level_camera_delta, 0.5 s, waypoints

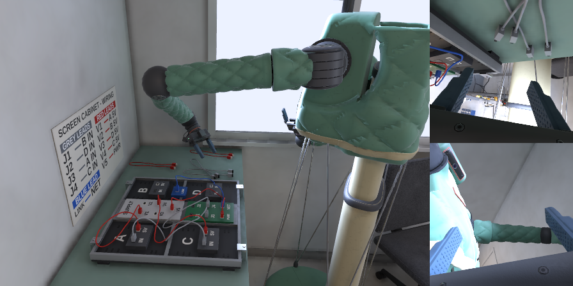R 399 486 1450, -40 -86 -31, -78 14 60, 110. L -27 681 1375, 51 68 -52, 71 0 70, 72. Base. Camera 1664, 0 41 91, 100 -1 0

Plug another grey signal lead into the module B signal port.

R500500500500500500500 L529567448495533497448 B500500500
